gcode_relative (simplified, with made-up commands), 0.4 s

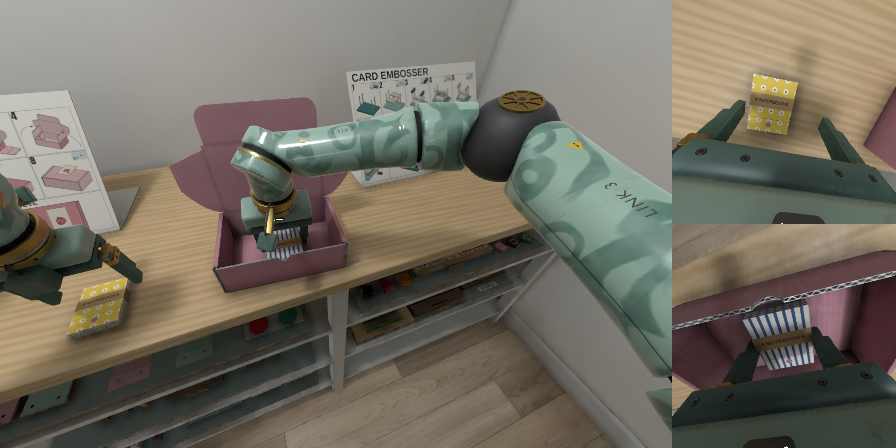R 596 -17 39, 21 0 -98, 2 100 1, 70. L 557 286 63, 22 1 -98, 8 -100 1, 103. Base. Head -16 42. Camera 228 -23 406, 71 -20 -67, -28 -96 0

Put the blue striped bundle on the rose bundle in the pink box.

T1 G91 G1 X-0.2 Y-0.2 Z-6.1 A-0.1 B0.1 C0.1 S92.4
T2 G91 G1 X-0.1 Y0.5 Z-1.0 A0.0 B-0.2 C0.9 S102.8
